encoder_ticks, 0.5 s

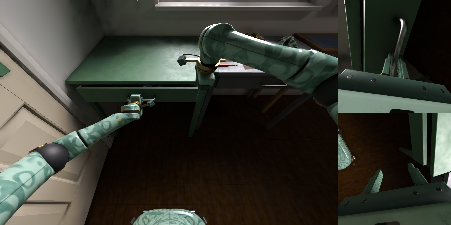R joints 103 29 -82 92 114 -110 9, 607 -123 855, 18 1 -98, 98 -1 18, 66. L joints 58 26 -63 78 6 -55 -4, 723 171 673, 87 0 -50, -50 0 -87, 12. Torso joints 171. Base. Head 0 52. Camera 222 0 1194, 61 0 -79, 0 -100 0
3223,2376,1111,3096,3340,791,2145,66,2708,2342,1331,2938,2121,1423,2003,12,171,0,0,2048,2048,2640

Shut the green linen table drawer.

3222,2377,1111,3097,3340,792,2145,66,2747,2306,1328,2847,2129,1473,1980,0,171,0,0,2048,2048,2640
